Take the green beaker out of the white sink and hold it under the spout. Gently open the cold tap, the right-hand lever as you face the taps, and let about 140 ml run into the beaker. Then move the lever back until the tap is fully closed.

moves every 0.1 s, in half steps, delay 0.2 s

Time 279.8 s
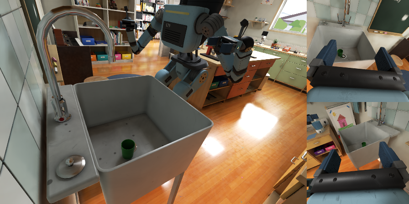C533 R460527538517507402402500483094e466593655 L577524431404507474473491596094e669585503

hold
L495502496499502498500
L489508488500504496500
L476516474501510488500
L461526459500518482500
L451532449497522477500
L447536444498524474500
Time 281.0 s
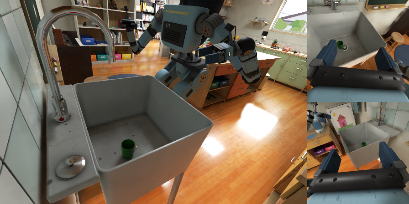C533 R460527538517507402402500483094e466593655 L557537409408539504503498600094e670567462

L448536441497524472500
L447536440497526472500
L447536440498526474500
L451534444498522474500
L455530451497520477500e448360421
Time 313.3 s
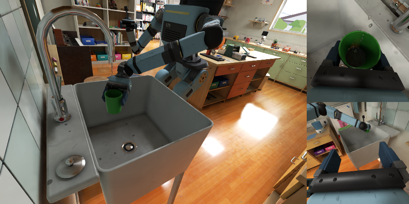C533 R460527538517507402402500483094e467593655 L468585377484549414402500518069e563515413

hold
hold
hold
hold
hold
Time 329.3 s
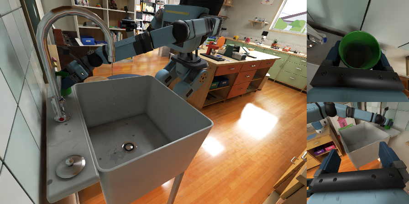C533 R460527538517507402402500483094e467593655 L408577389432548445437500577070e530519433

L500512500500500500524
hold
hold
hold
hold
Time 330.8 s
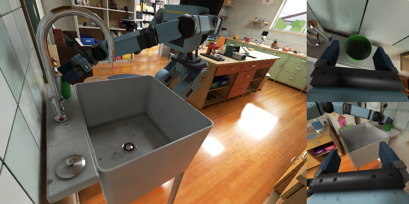C533 R461527538517507402402500482094e467593655 L415565391433547443435501576062e540508425

L537488427487486502500
L524498436489488501500
L502510452494492501500
L482518464
L474522471
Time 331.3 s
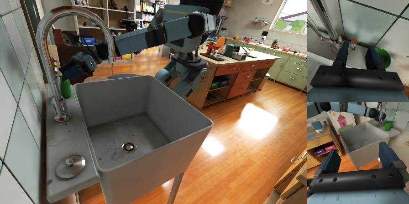C533 R461527538517507402402500483094e467593655 L424561374440540431427507567043e544509422

L477522476498500501500
L483516484
L490510489
L495504496
L499502498
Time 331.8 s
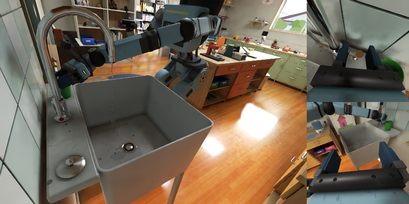C533 R460527538517507402402500483094e467593655 L418566367440539430426508567043e536515428

hold
L500500500500500500460
L500500500500500500460
L500500500500500500460
L500500500500500500461
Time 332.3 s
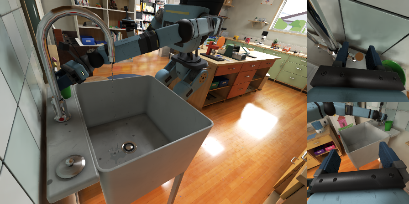C533 R460527538517507402402500483094e467593655 L418566367440539430426508567043e536515428

hold
hold
hold
hold
L499500498499498494500
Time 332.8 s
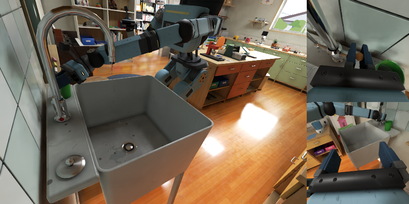C533 R460527538517507402402500483094e467593655 L418566367440539431426506567013e536515428

L496502497502498490500
L494502496505498484500
L493502495506500481500
L493502495506500481500
L493502495506498481500
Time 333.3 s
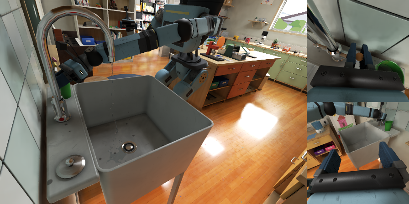C533 R460527538517507402402500483094e467593655 L417566367443546433427508568013e533515430

L492502493506498481500
L492502493506498481500
L493502495503498485500
L493502495502500486500
hold
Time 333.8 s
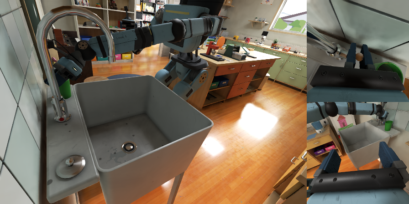C533 R461527538517507402402500483094e467593655 L416567366450560437428511568013e526518437

hold
hold
L497504499500500500500
hold
hold
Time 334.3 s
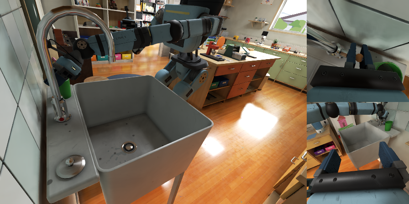C533 R461527538517507402402500482094e467593655 L416567366451562439428511569013e526517437

hold
hold
L499502498
hold
hold
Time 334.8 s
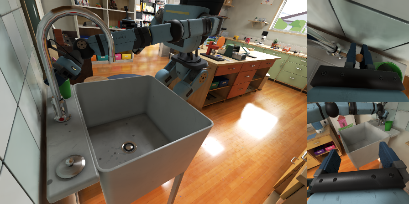C533 R461527538517507402402500483094e467593655 L416567366451562439428511569013e526517437

L499502498500500500530
hold
hold
hold
hold
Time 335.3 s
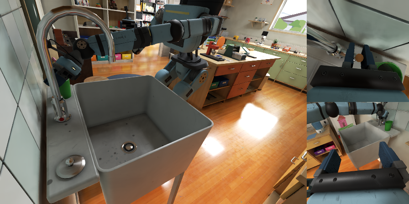C533 R460527538517507402402500483094e467593655 L415567365451562439428511569040e526518437

L502496504499500498500
L503492505495500496500
L512482514494500496500
L528472528494500501500
L539468536496500506500
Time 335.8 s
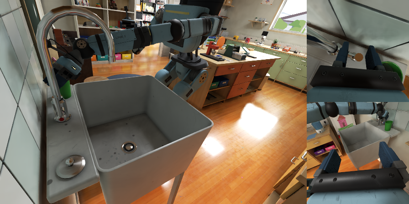C533 R460527538518507402402500482094e467593655 L416566366452562437428514568043e528514434

L543468541497500508540
L546466546498502505540
L549464551499502503540e562450464
L552464554498500501525e563456470
L555466555e556464474
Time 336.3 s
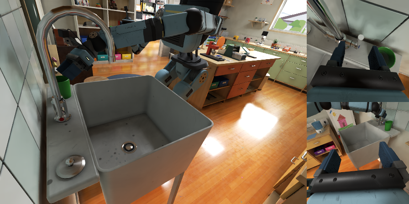C533 R460528538517507402402500482094e467593655 L427557377449557436428513568079e547500421

L545472544
L529482530
L513492516502500499500
hold
L501500502
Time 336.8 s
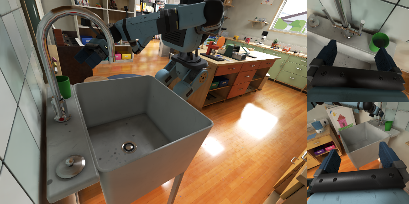C533 R461527538517507402402500482094e467593655 L439550389449556435428514568094e558494416

hold
hold
hold
hold
hold
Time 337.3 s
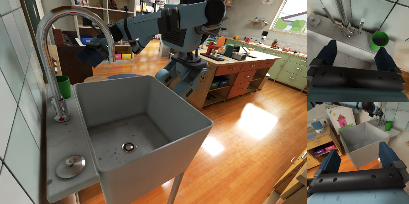C533 R460527538517507402402500482094e467593655 L439550389449557435428514568094e558494416

hold
hold
hold
hold
hold
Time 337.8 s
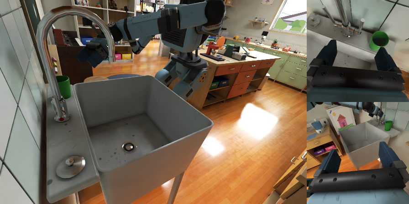C533 R460527538517507402402500483094e467593655 L439550389449557435428514568094e558494416

hold
hold
hold
hold
hold
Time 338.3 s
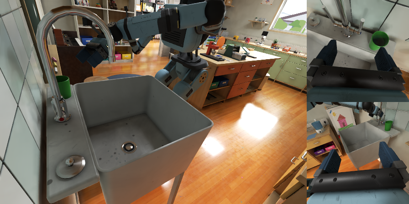C533 R460527538517507402402500483094e467593655 L439550389449557435428514568094e558494416

done
